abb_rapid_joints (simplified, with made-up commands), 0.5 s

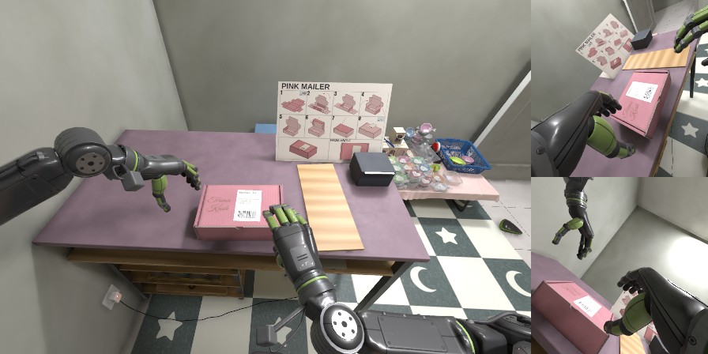R joints 30 36 -85 134 129 68 -100, 361 2 975, 72 31 -62, 57 25 78, 71, tips 15 4 125, 21 90 126, 4 90 126, -12 90 121, -27 92 108. L joints 56 67 -56 117 78 -58 11, 435 225 1000, -1 -8 -100, -81 59 -4, 70, tips 15 -4 125, 21 -89 126, 4 -90 125, -13 -90 121, -28 -92 108. Torso joints 455. Base. Head 3 46. Camera 77 4 1429, 71 4 -71, 5 -100 0
T_ROB_R: MoveAbsJ [29.7,36.2,-84.5,133.6,129.2,67.6,-99.9], v10, fine, tool0;
T_ROB_R: g_MoveTo 70.7;
T_ROB_R: Set_thumb [14.9,3.8,124.6];
T_ROB_R: Set_index [21.0,89.6,125.6];
T_ROB_R: Set_middle [3.9,89.5,125.6];
T_ROB_R: Set_ring [-12.4,89.9,121.4];
T_ROB_R: Set_little [-27.2,91.8,108.3];
T_ROB_L: MoveAbsJ [56.0,67.3,-56.0,116.6,77.7,-58.4,10.7], v10, fine, tool0;
T_ROB_L: g_MoveTo 70.2;
T_ROB_L: Set_thumb [15.3,-4.2,124.8];
T_ROB_L: Set_index [21.1,-89.2,125.7];
T_ROB_L: Set_middle [4.1,-89.6,125.1];
T_ROB_L: Set_ring [-12.7,-90.1,121.3];
T_ROB_L: Set_little [-27.7,-91.8,108.2];
Set_torso [454.9];
Set_base [0.0,0.0,0.0];
Set_head [2.9,45.8];

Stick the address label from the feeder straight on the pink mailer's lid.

Stop;
